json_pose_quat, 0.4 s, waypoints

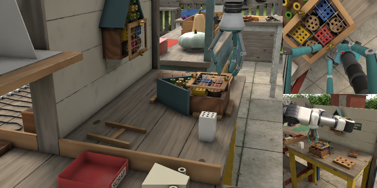R 330 -241 999, 1 0 -100, -99 15 -1, 45, tips 0 -29 200, 25 15 199, -25 14 200. Base. Camera 738 821 1310, -9 -94 -34, -99 10 -2
{"arm": {"position": [0.330, -0.241, 0.999], "rotation": [0.002, -0.653, 0.757, -0.003], "gripper": 0.045, "thumb": [0.000, -0.029, 0.200], "index": [0.025, 0.015, 0.199], "middle": [-0.025, 0.014, 0.200]}, "base": [0.000, 0.000, 0.000]}

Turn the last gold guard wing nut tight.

{"arm": {"position": [0.311, -0.233, 1.094], "rotation": [0.002, -0.651, 0.759, -0.001], "thumb": [0.000, -0.030, 0.200], "index": [0.025, 0.014, 0.199]}}
